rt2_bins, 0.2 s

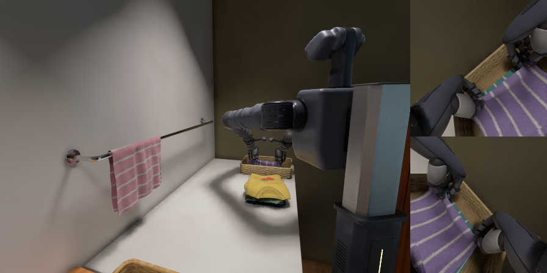R 612 -73 66, 2 5 -100, 99 -15 1, 0, tips 17 46 122, 21 58 126, 4 55 124, -13 52 121, -27 54 110. L 686 57 65, -3 -5 -100, -80 60 -1, 0, tips 17 -44 122, 21 -59 126, 3 -58 125, -13 -53 122, -28 -54 110. Base. Camera -641 583 492, 98 -13 -18, -14 -99 -3

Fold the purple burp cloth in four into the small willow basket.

0 137 123 119 128 128 128 255 128 128 128 128 128 128 128 128 128 128 128 128 128 128 128 137 123 119 128 128 128 255 128 128 128 128 128 128 128 128 128 128 128 128 128 128 128 128 128 128
